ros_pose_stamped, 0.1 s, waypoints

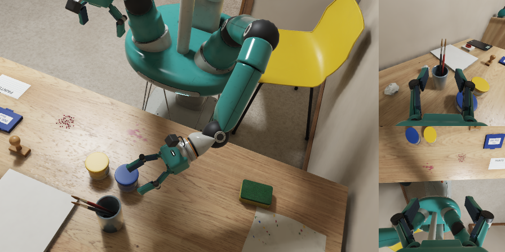R 468 -86 388, 0 0 -100, 0 -100 0, 96. L 730 139 186, 74 -62 -27, -64 -77 0, 59. Camera 1091 352 968, -58 -16 -80, -37 92 9
right_pose: {position: {x: 0.4682, y: -0.0864, z: 0.3879}, orientation: {x: -1.000, y: 0.000, z: 0.001, w: 0.000}}
right_gripper: {position: 0.0960}
left_pose: {position: {x: 0.7295, y: 0.1394, z: 0.1856}, orientation: {x: 0.748, y: -0.273, z: 0.569, w: 0.207}}
left_gripper: {position: 0.0594}

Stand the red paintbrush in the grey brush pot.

finished: true
